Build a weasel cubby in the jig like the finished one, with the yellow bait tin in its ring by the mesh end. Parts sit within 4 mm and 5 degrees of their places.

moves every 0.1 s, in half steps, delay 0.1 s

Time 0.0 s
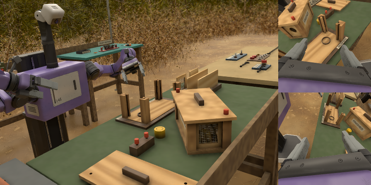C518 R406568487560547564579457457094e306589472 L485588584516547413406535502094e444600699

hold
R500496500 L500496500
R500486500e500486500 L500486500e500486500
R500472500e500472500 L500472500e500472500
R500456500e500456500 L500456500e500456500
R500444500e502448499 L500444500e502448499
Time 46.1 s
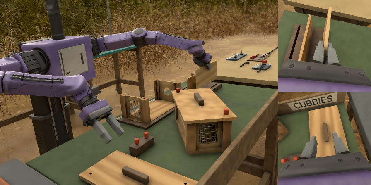C518 R473596432558567453437499422046e360541450 L595592625547569556577499436013e497539632

L415448418
L412458415
L411466413
L410470411
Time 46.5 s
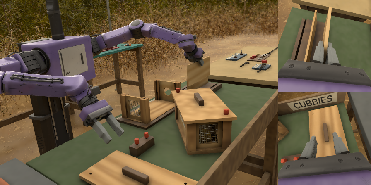C518 R473596432558567453437499422046e360541450 L579581609547569556577499436013e494527635

L408474412
L408476410
L406478411
L408476410
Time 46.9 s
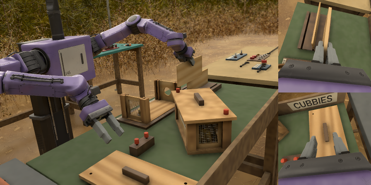C518 R473596432558567453437499422046e360541450 L565576596547569556577499436013e492520631

L408476410
L408478410
L408480412
L412482417
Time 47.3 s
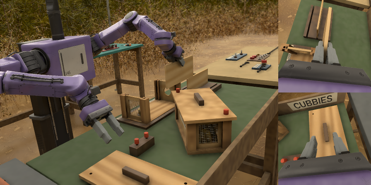C518 R473596432558567453437499422046e360541450 L547572578547569556577499436013e489514623

L418486421
L424490426
L430498432
L445506446
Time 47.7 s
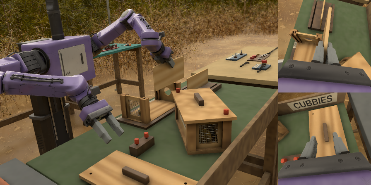C518 R473596432558567453437499422046e360541450 L532570564546569556577500437013e485511613

L463512464
L482512483
L492506494
hold
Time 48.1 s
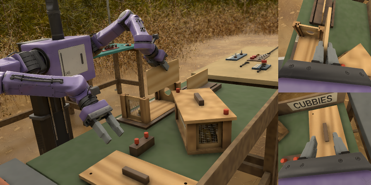C518 R473596432558567453437500422046e360541450 L526571557546569556577500437013e483512606

hold
hold
L492504507
L485508511
L480510515500498500500
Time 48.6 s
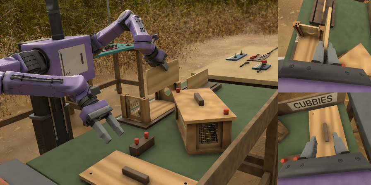C518 R473596432558567453437500422046e360541450 L526572558546569556577500437013e483512606

L482508514
L489508510
L495508504
L498510501
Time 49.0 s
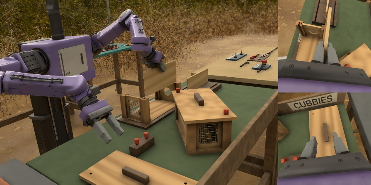C518 R473596432558567453437500422046e360541450 L523573560546569556578500437013e484512608

L500514500
L498518501
L500520500
L500514500
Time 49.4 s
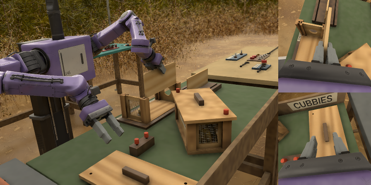C518 R473596432558567453437500422046e360541450 L522576560546569556578500437013e484513608

L500506500
hold
hold
hold
L500518500
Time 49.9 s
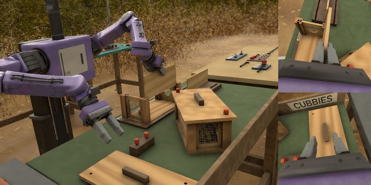C518 R473596432558567453437500422046e360541450 L522578560546569556578500437013e485514608

L500540500
L500566500
L500580500
L500588500
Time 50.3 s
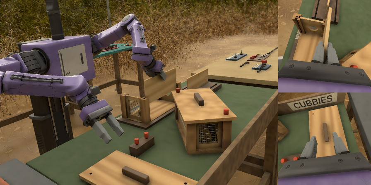C518 R473596432558567453437500422046e360541450 L522584560546569556578500437013e486518607

L498586501
L498572501
L498556501
L500540500
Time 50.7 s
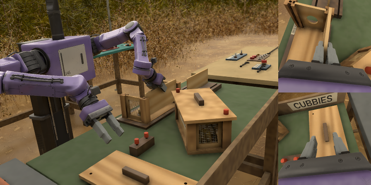C518 R473596432558567453437500422046e360541450 L522599560546569557578500437013e489527605

L500530500500500500517
L500516500
hold
hold
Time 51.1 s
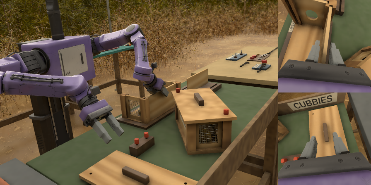C518 R473596432558567453437500422046e360541450 L522605560546569557578500437030e490531604

hold
hold
L501478502
L502456506
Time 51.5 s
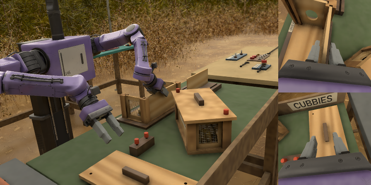C518 R473596432558567453437500422046e360541450 L522605560546569556578500437030e490531604

L515434520
L533432542
L556446570
L572468592500500500503
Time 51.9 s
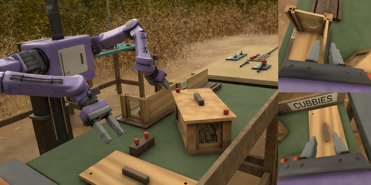C518 R473596432558567453437500422046e360541450 L525596563546569556578500437030e490525609

L582484604
L583490606
L582492604500500500500
L581492602
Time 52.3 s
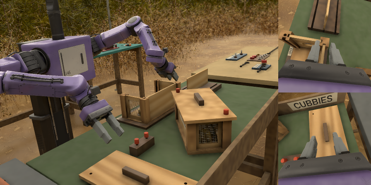C518 R473596432558567453437500422046e360541450 L540591583546569556578500437030e492522624

L582494604
L584494603
L583494606
L582494604
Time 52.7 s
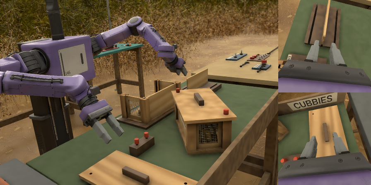C518 R473596432558567453437500422046e360541450 L555590601546569556578500437033e493522638

L582494604500500500503
L582496604
L584498603
L582500604
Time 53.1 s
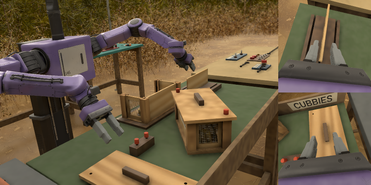C518 R473596432558567453437500422046e360541450 L570589620545570556578500437036e492525648

L580504598
L571510590
L556518568
L538522545
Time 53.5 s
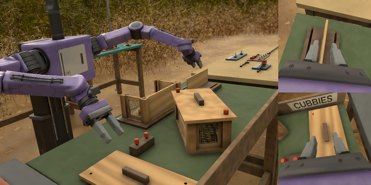C518 R473596432558567453437500422046e360541450 L582590635545570556578500437036e492530653

L518516522
hold
L500500500
hold
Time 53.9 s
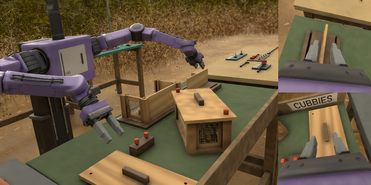C518 R473596432558567453437500422046e360541450 L587593642545569556578500437036e493533653

hold
L495520491
L489540487
L486556483
L489558487
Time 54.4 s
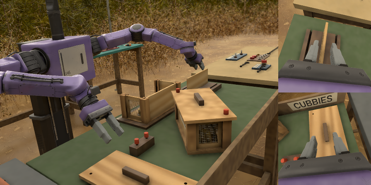C518 R473596432558567453437500422046e360541450 L587595641546569556578500437036e493534652

L493554490
L496546495
L497528497
hold
